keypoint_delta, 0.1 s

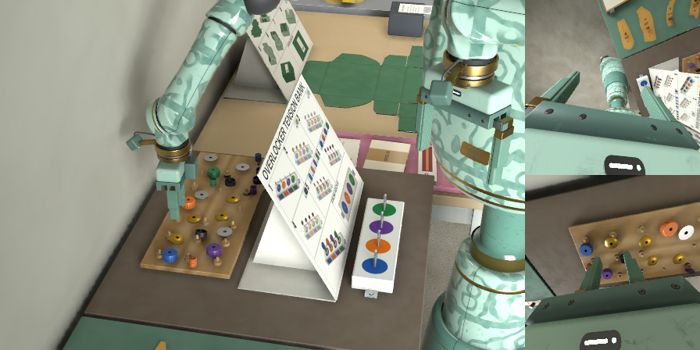R -176 984 1459, 0 100 1, 15 -1 99, 39. L 263 613 1025, 0 100 0, -66 0 75, 110. Base. Camera 1080, 0 53 85, 100 1 0

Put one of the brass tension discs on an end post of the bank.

R500517500496500499499501499 L500500500 B500500500
